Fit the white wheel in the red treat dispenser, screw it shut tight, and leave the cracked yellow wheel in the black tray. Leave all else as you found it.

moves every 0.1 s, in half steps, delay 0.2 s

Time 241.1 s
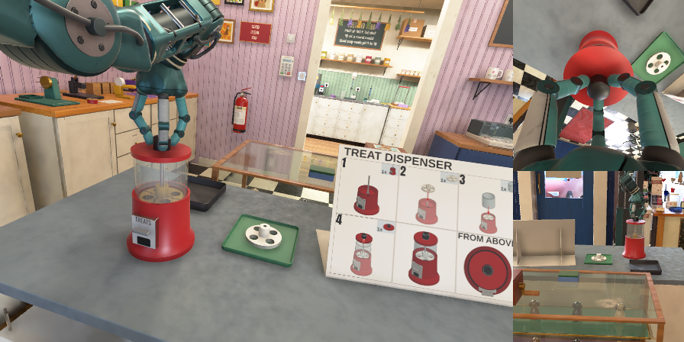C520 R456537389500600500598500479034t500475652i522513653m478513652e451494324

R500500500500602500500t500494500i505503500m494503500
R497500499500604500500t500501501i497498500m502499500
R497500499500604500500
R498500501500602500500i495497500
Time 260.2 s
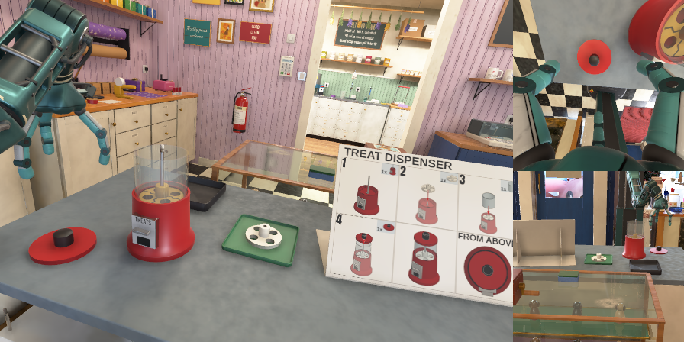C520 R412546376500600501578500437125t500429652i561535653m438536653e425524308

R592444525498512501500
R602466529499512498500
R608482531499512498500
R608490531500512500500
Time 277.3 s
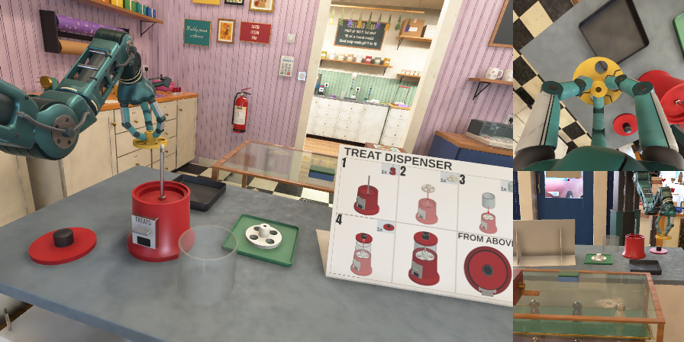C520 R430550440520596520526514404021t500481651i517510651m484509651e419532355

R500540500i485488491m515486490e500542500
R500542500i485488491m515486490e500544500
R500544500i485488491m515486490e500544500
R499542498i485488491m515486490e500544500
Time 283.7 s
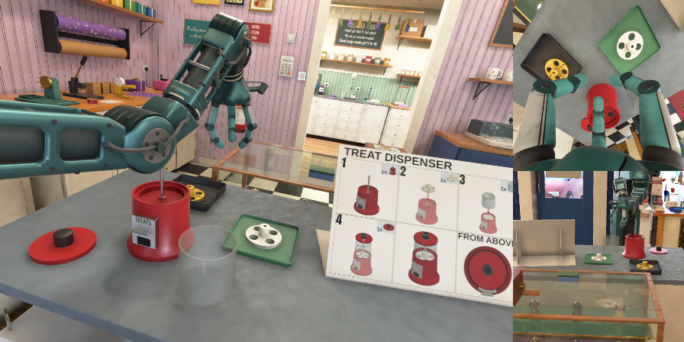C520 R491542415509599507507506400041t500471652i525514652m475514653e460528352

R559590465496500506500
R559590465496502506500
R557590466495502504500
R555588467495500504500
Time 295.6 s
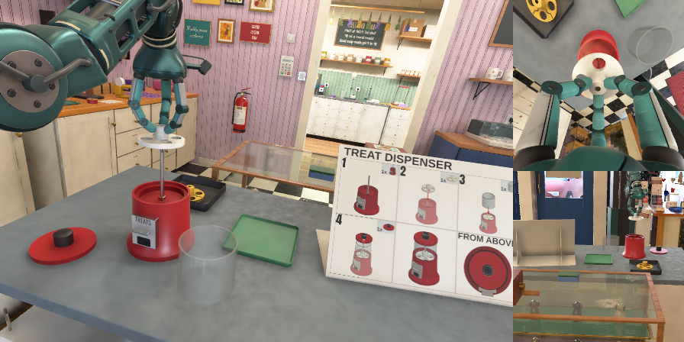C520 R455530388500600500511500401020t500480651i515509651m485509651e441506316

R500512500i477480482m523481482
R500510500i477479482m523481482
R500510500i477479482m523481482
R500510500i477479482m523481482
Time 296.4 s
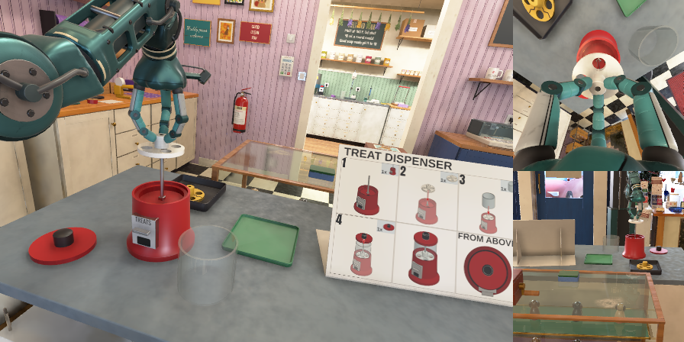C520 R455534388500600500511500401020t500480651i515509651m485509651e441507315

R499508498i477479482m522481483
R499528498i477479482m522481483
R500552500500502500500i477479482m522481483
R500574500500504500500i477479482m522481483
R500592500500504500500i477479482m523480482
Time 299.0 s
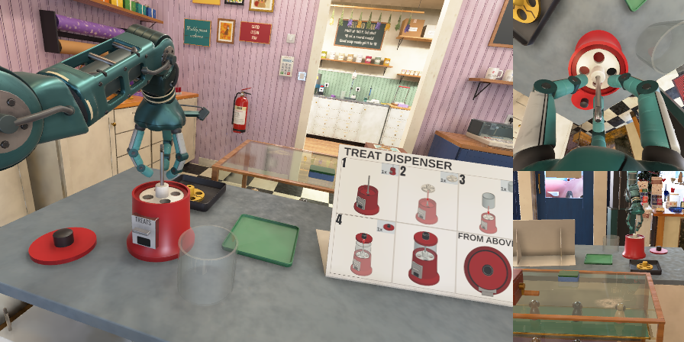C520 R455547388500600500507500400047t500466652i527516652m473515652e440511311

R518448482t500482500i517510500m483510500
R534494469t500482500i517510500m483510500
R551534454t500482500i516510500m483510500
R563560441i512507500
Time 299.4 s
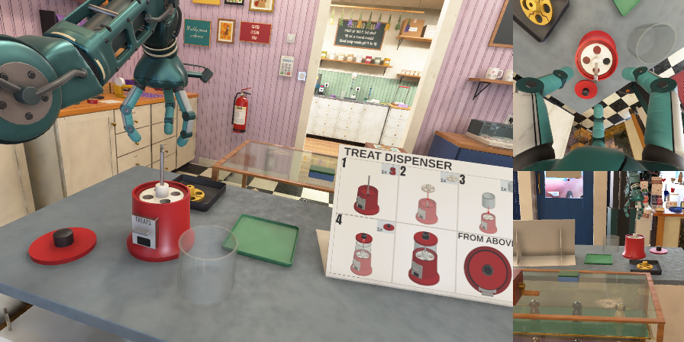C520 R457532386500600500507500400094t500443653i547527653m453527653e442508313

R568570437
R568572437
R568574437
R568574437
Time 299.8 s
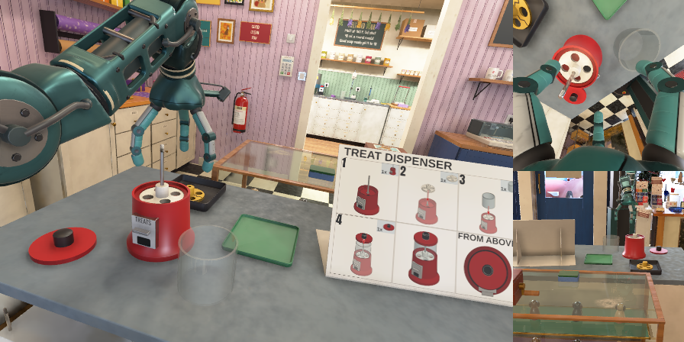C520 R468542376500600500507500400125t500429653i561535653m439535653e446515305

R568572437
R557566447
R537558465
R517544485
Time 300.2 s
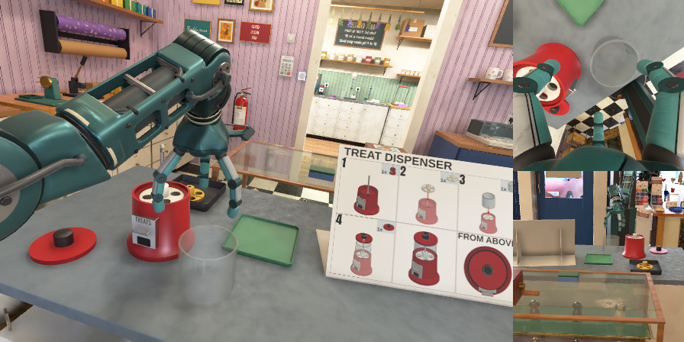C520 R484559362500600500507500400126t500428653i562536653m439535653e450522291

R505526496
R500510500
R500504500
hold
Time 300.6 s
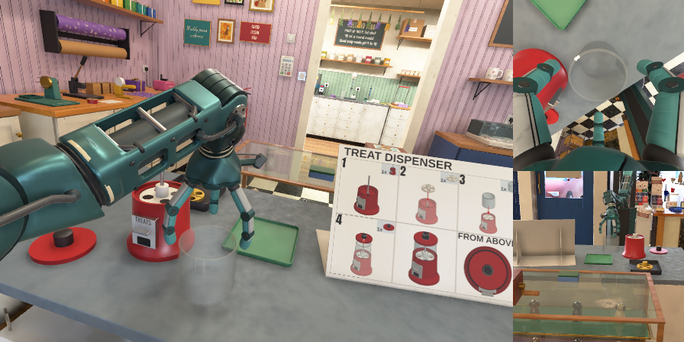C520 R487566358500600500507500400126t500428653i562536653m439535653e450523289

hold
hold
R498514501
R499532503
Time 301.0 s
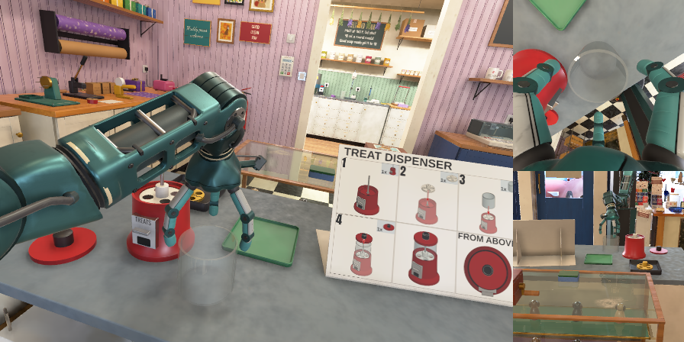C520 R487567358500600500507500400126t500428653i562536653m439535653e450523289

R498544501
R500542500t500503500i498499500m501499500
R500534500t500509500i493496500m506497500
R502524499t500512500i490494500m509495500
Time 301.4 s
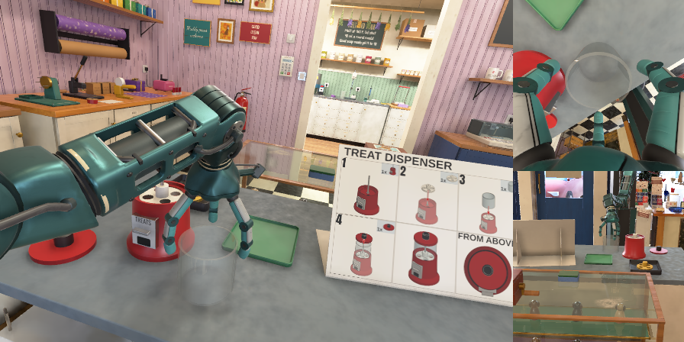C520 R487572359500600500507500400126t500428653i562536653m439535653e450524289

R500512500i490494500m509495500
Rt500506500i496498500m503498500
Rt500493500
Rt500505500i484491499m516491499
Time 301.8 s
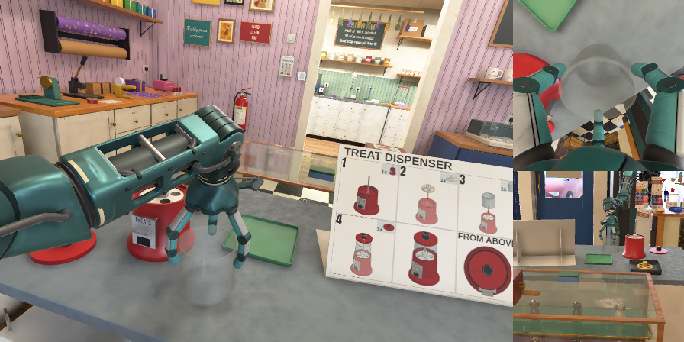C520 R487578359500600500507500400106t500439653i553531653m446531653e449524288

Rt500520499i468481495m532481495
R500500500t500532497i458476489m542476490
R500496500t500529497i461477490m539477491
R500472500t500526498i464479492m536479493
R500444500t500523498i467481493m533481494
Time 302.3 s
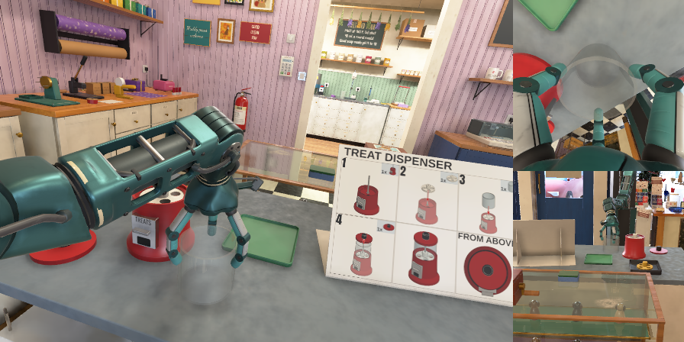C520 R487578359500600500507500400103t500439653i550529652m449530653e449524288

R495412504t500520499i470483495m530483496
R491392509t500517499i473484496m527485496
R487380515t500515500i476486497m524486498
R484380517500498500500t500514500i477487498m522487498
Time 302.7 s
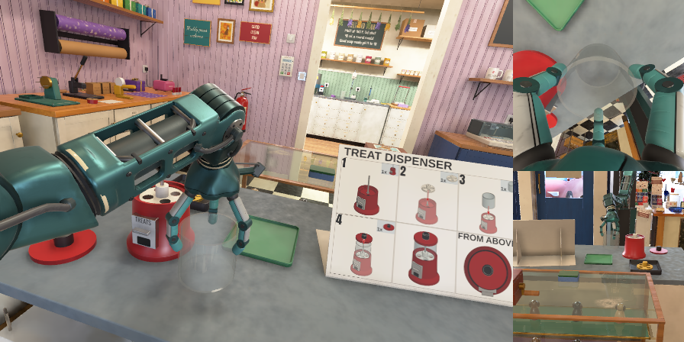C520 R487565359500600500507500400103t500439653i551529652m449530653e450523290

R482382518t500513500i478487498m521488498
R482382518498498501500i479488498
R477384522498498501500
R470388530
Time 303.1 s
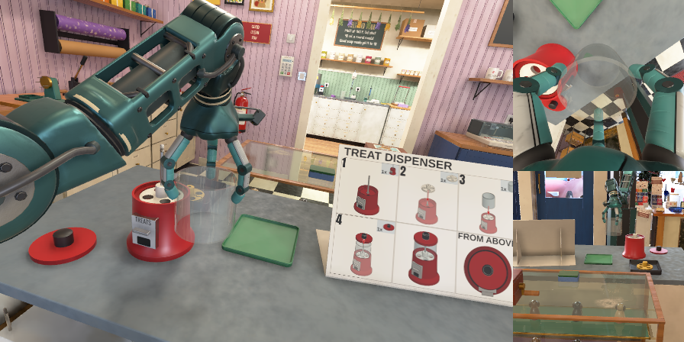C520 R484541362501600500508500400103t500438653i551529653m448530653e454516299

R455400541500498500500
R443414553500496500500
R430438567
R422458574
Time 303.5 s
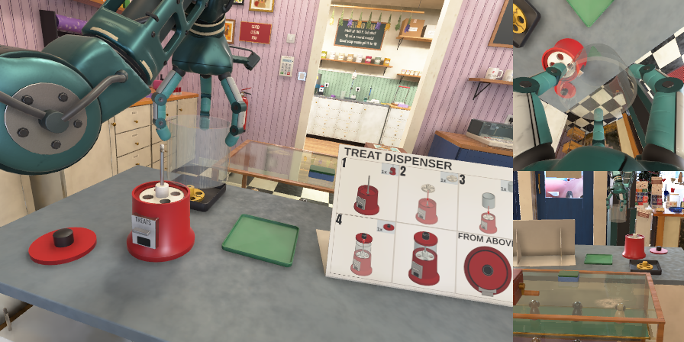C520 R478522368500600500509500400103t500438653i551529653m448530653e455508308

R420482573501498502500
R426500568
R450536548500498500500
R473568526
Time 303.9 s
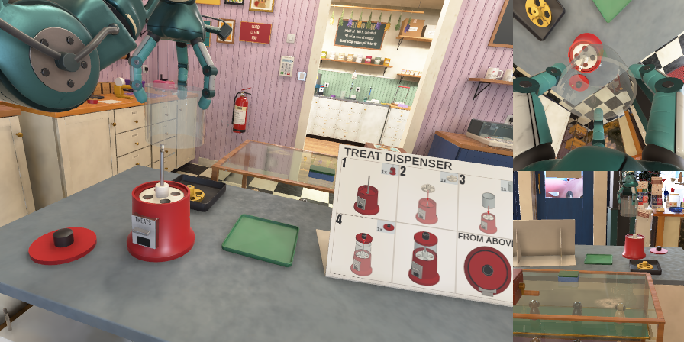C520 R463513382500600500510500401103t500438653i551529653m448530653e448499319

R491598509
R498606501
R501592497
R499566498
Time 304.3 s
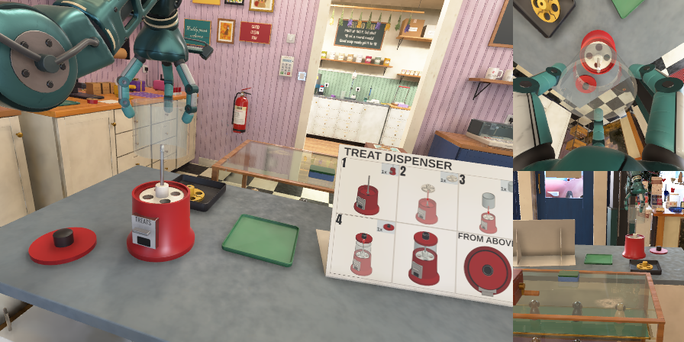C520 R456525389500600499511499401103t500438653i551529653m448530653e442502318

R500534500
R500516500
R500504500
hold
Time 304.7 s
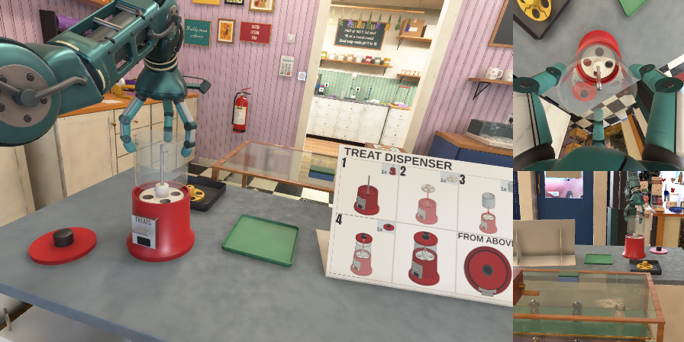C520 R456539389500600499511499401103t500438653i551529653m448530653e441508314

hold
hold
R501514497
R502528495
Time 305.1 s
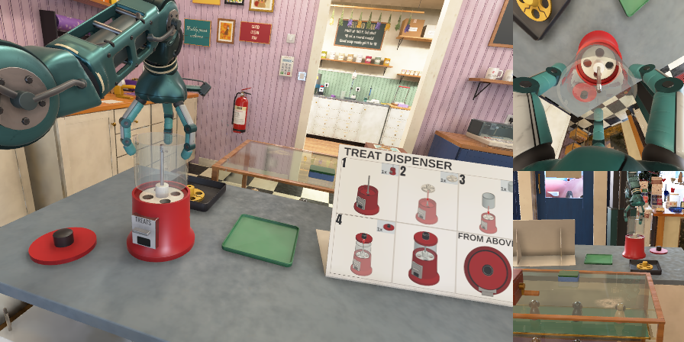C520 R456540389500600500511500401103t500438653i551529653m448530653e441509313

R502530495
R501520497
R502514499
R502514499
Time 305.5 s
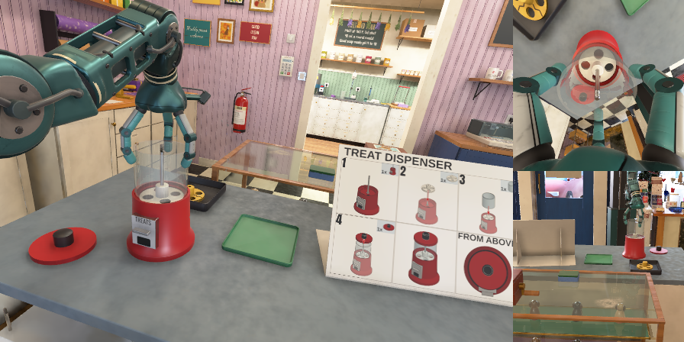C520 R456545388500600500511500401103t500438653i551529653m448530653e440511311

R500508500
hold
hold
Rt500509500i484491499m516491499
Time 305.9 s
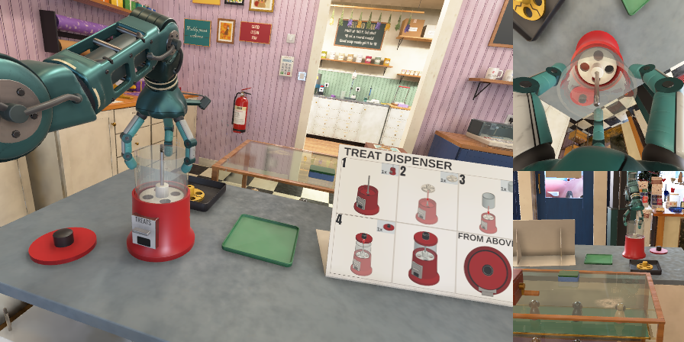C520 R456547388500600500511500401105t500437653i551530652m448530653e440511311

Rt500503500i495497500m505497500
Rt500499500i501500500m499500500
Rt500499500i501501500m499501500
Rt500498500i501501500m499501500
Rt500498500i502501500m498501500
Rt500495500i505503500m495503500
Rt500492500i509505500m492505500
R500488500t500494500
R500462500
R497436499t500512500i494496500m506497500
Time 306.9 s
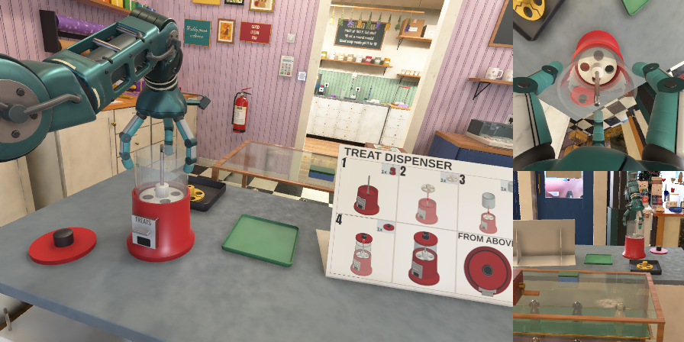C520 R456547388500600500511500401118t500431653i557533653m442533653e440511311

R492418497t500517500i490494500m510494500
R477422493500496500500t500513500i490494500m510494500
R449446486500486500500t500505499i490494500m510494500
R422476480498478501500i490494500m510494500
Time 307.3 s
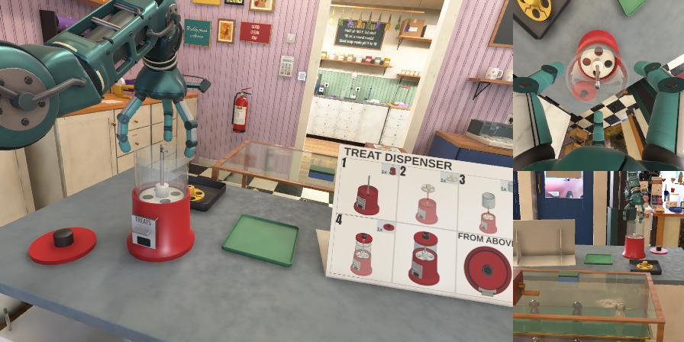C520 R455534388500600500511500401106t500442653i554531653m446531653e440507315

R400498472498472501500t500501500i490494500m510494500
R393514471500470500500t500505500i490494500m510494500
R392532469500468500500t500508500i490494500m510494500
R403550473498468501500t500509500i490494500m510494500
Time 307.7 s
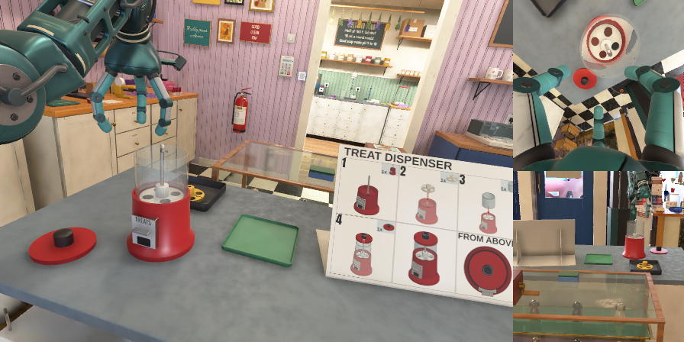C520 R442529384500600500524500403089t500444652i544526653m456526653e435509314

R416568476498464501500t500512500i490494500m511494500
R432586482498464501500t500512500i495497500m505497500
R449600486500466500500t500512500i495497500m505497500
R462608489501468502500t500502499i496498499m504498499
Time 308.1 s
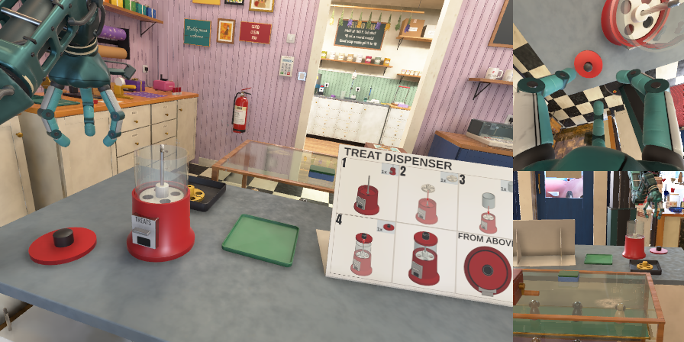C520 R420540378501600500549500413060t500457653i531518653m469518653e425518306

R469612490501468502500t500510497i484491494m517490494
R472610493501470502500t500504500i499499500m501499500
R475606494501470502500t500508499i493496498m507496498
R480592494501476502500t500497502i506504503m493504503
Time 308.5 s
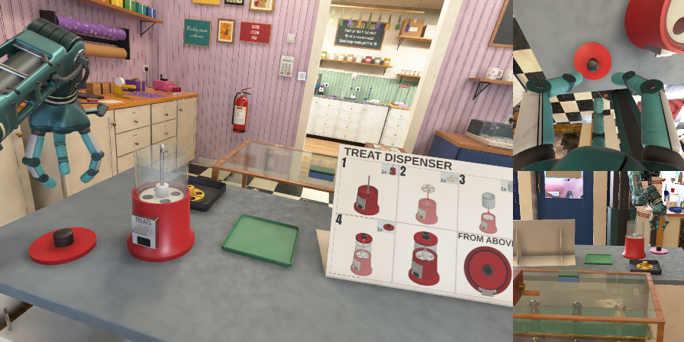C520 R412563376500600500568499427038t500467651i522513650m479512650e423523299

R487574495502486499500t500499501
R492550497
R497526499
R500510500501500502500
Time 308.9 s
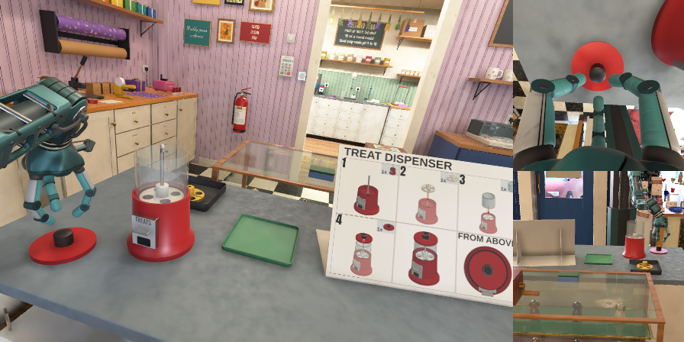C520 R408579375500600500577500437042t500468652i525514652m476514652e422523298

hold
hold
hold
R500522500
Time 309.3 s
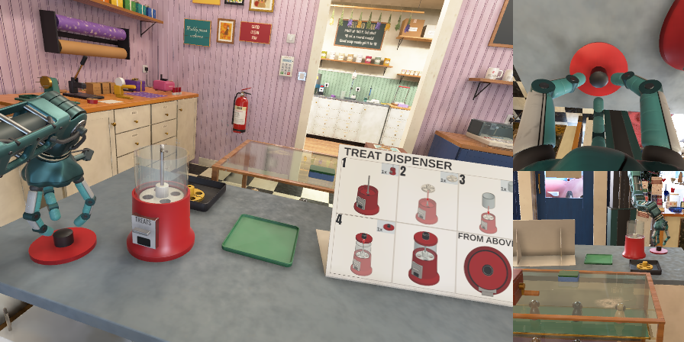C520 R408583375500600500578500437045t500468652i527515653m473515653e422524298

R500542500t500503500i497499500m503498500
R499546498t500505500i496497500m505497500
R500534500t500505500
R500520500t500505500i495497500m505497500
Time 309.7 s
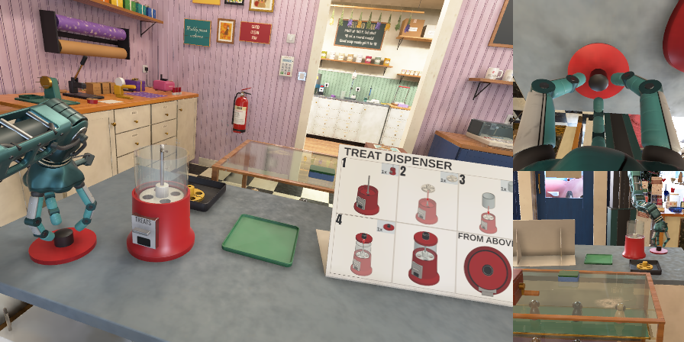C520 R408588375500600500578500437043t500470652i526515653m474515653e422523298

Rt500505500
Rt500503499i495497498m505497498
Rt500509496i487493494m513492493
Rt500515493i480489489m520488489
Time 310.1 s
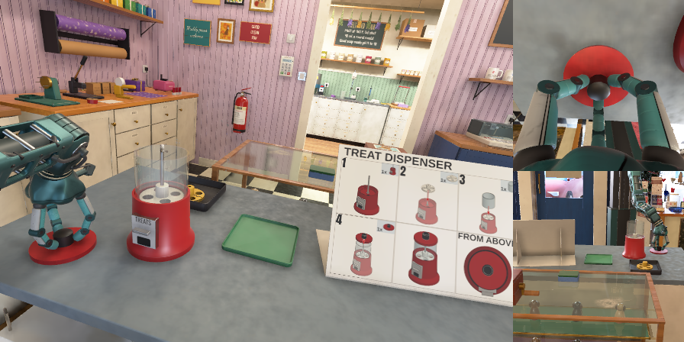C520 R408592375500600500578500437032t500476652i521512652m479512653e422523298

Rm519489490
R500494500t500516493i479488488m521488488
R500474500m521488488
R501450502t500516492i479488488
R506422504500498500500
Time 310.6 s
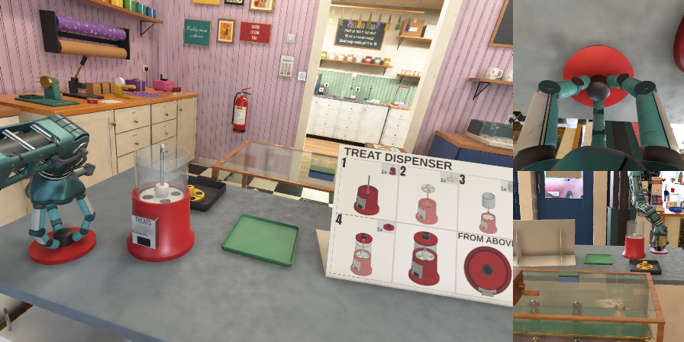C520 R408591375500600500578500437029t500477652i520511652m481511652e422523298

R511402504500494500500
R518390505500488500500t500516492i478487487m522487487
R523390507500486500500t500517492i477487487m523486486
R526392508498486501500t500518492i476486486m524486486
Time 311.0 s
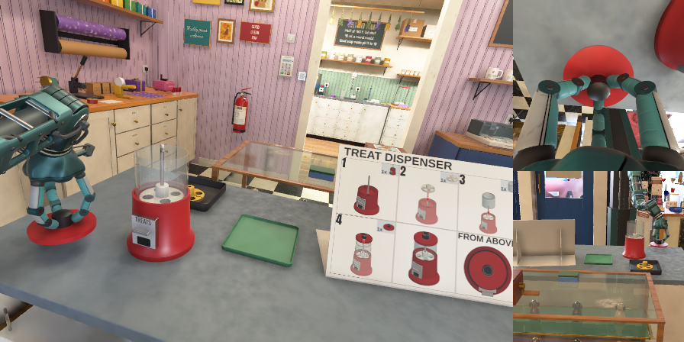C520 R409577375500600501579500439029t500477651i520511652m481511652e423523298

R526392508497484499500
R531392510497484499500
R536396512500482500500
R549404514500482500500
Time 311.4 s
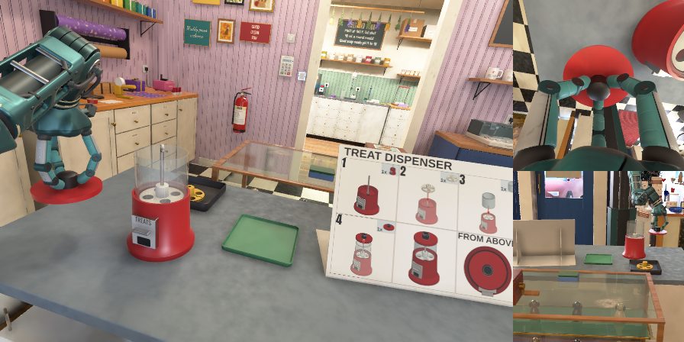C520 R414553377500600501586500448029t500477651i520511652m481511652e426517307

R564414518498480501500
R582432523497480499500t500517492i477487487m523487487
R592448527500480500500
R600468528500482500500
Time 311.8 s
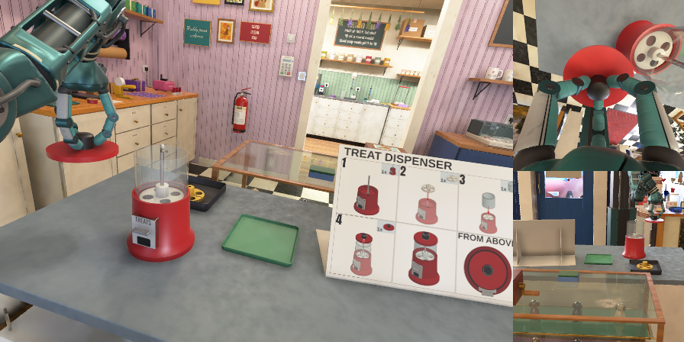C520 R425534380500600500592500460029t500477651i520511652m481511652e434507317

R602482529500482500500
R595492528499484498500
R582498523500484500500
R556512515500490500500
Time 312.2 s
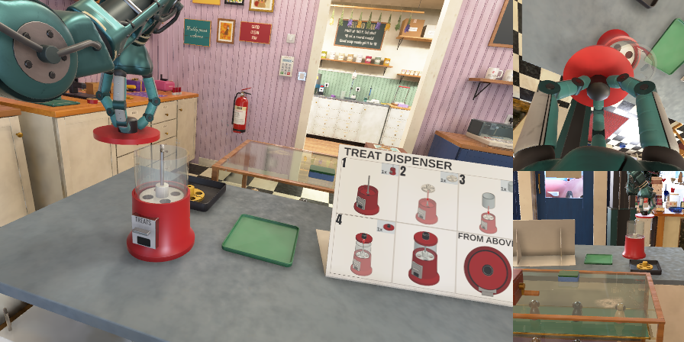C520 R443529385500600500596500471029t500477651i520511652m481511652e443497322

R530522508
R510520502
R500510500
R498504501
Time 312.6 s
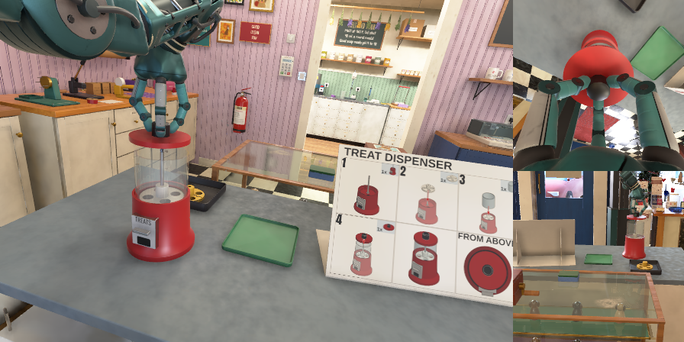C520 R456531389499600500598500478029t500477651i520511652m481511652e450488325

hold
hold
hold
R499502498
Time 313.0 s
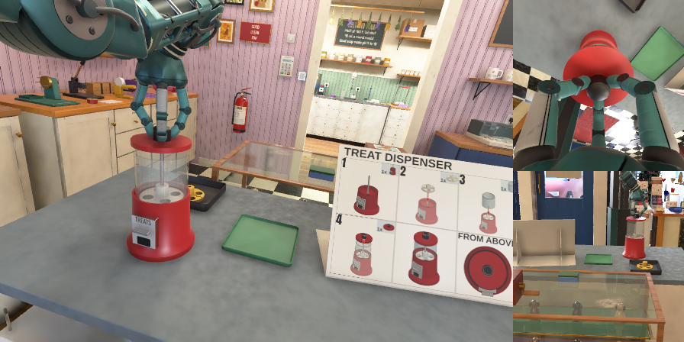C520 R456532389500600500598500478029t500477651i520511652m481511652e450489325

R501506497
R501508497
R502510499
R500510500
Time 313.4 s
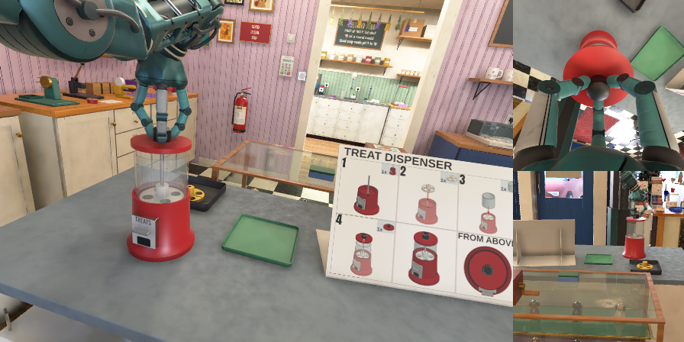C520 R456533389500600500598500478029t500477651i520511652m481511652e450489324

R500510500
R500510500
R500510500
R500508500
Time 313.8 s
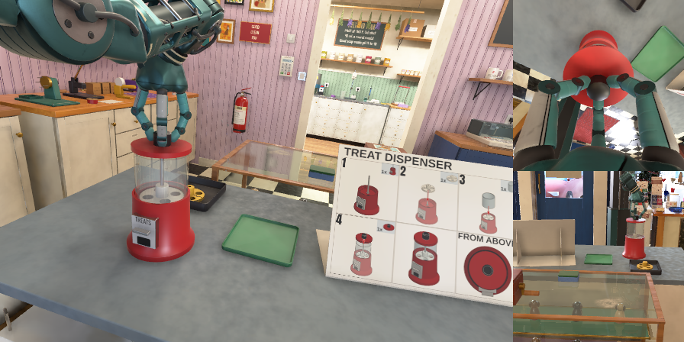C520 R456535389500600500598500478029t500477651i520511652m481511652e450490324

hold
hold
R501500502500516500500
R501500502500538500500
